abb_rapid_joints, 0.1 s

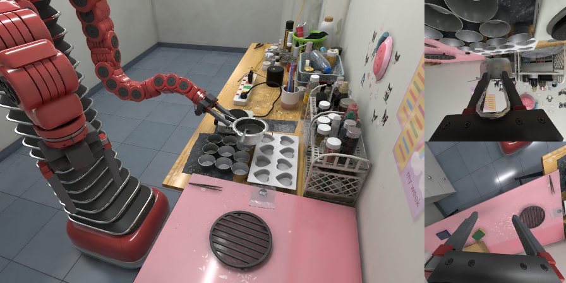R joints 73 34 -25 5 11 -40 10, 577 -492 327, 0 0 -100, 48 88 0, 80. L joints 12 0 -8 27 28 -18 -42, 674 105 116, 88 -31 -36, 31 95 -6, 31. Torso joints 726. Camera 912 -729 706, -28 73 -62, 95 32 -5
T_ROB_R: MoveAbsJ [73.2,34.2,-24.8,5.5,10.9,-39.9,9.6], vmax, fine, tool0;
T_ROB_R: g_MoveTo 80.0;
T_ROB_L: MoveAbsJ [11.8,0.2,-7.7,27.1,27.8,-17.5,-41.6], vmax, fine, tool0;
T_ROB_L: g_MoveTo 31.3;
Set_torso [726.3];

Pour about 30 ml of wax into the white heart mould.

T_ROB_R: MoveAbsJ [73.3,34.2,-24.8,5.5,10.9,-39.9,9.6], vmax, fine, tool0;
T_ROB_L: MoveAbsJ [8.8,1.0,-11.4,24.9,21.6,-14.6,-38.8], vmax, fine, tool0;
T_ROB_L: g_MoveTo 0.0;
